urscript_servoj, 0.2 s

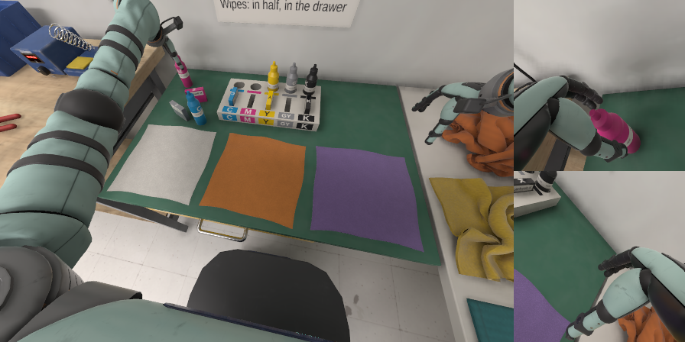R joints 123 96 -106 125 -126 65 -135, 520 -291 942, 0 0 -100, 100 0 0, 81, tips 13 -8 104, 18 86 105, 3 86 106. L joints 81 45 -24 39 59 -79 65, 769 412 892, 12 -16 -98, -79 -61 0, 62, tips 13 -2 105, 18 -76 105, 4 -77 105. Torso joints 151. Base. Head 10 48. Camera 197 13 1241, 45 12 -89, 17 -98 -4
servoj([2.1404, 1.6707, -1.8573, 2.1864, -2.2077, 1.1371, -2.3477]) # right
rq_move(0) # right
set_thumb([0.013, -0.008, 0.104]) # right
set_index([0.018, 0.086, 0.105]) # right
set_middle([0.003, 0.086, 0.106]) # right
servoj([1.4157, 0.7924, -0.4255, 0.6723, 1.0277, -1.3820, 1.1387]) # left
rq_move(59) # left
set_thumb([0.013, -0.002, 0.105]) # left
set_index([0.018, -0.076, 0.105]) # left
set_middle([0.004, -0.077, 0.105]) # left
set_torso([0.151])
set_base([0.000, 0.000, 0.0000])
set_head([0.1741, 0.8394])

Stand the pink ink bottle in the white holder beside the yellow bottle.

set_index([0.018, 0.086, 0.106]) # right
set_middle([0.003, 0.086, 0.105]) # right
servoj([1.4132, 0.7924, -0.4254, 0.6784, 1.0273, -1.3842, 1.1428]) # left
rq_move(60) # left
set_thumb([0.013, -0.002, 0.104]) # left
set_index([0.017, -0.076, 0.105]) # left
